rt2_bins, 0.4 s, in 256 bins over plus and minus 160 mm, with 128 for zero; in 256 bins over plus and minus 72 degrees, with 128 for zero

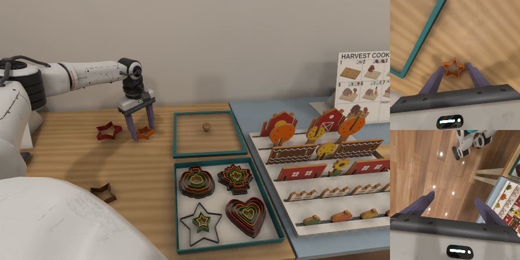R 300 -369 324, 0 0 -100, 56 83 0, 128. L 452 594 24, 0 0 -100, -100 2 0, 74. Base. Head 40 40. Camera 135 55 527, 58 49 -64, 65 -76 0

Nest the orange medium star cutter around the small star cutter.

0 128 128 128 128 128 128 0 128 128 127 128 128 128 150 128 128 128 128 128
